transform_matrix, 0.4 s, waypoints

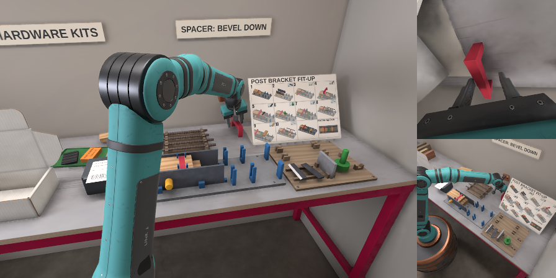R 839 296 40, 40 21 -89, -79 56 -22, 53. Camera 40 -315 510, 62 62 -49, 70 -72 -2
matrix: -0.459 -0.795 0.397 0.839 -0.799 0.564 0.206 0.296 -0.388 -0.223 -0.894 0.040; gripper: 0.053

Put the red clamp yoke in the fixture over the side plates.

matrix: -0.459 -0.795 0.397 0.840 -0.799 0.565 0.206 0.296 -0.388 -0.223 -0.894 0.037; gripper: 0.013
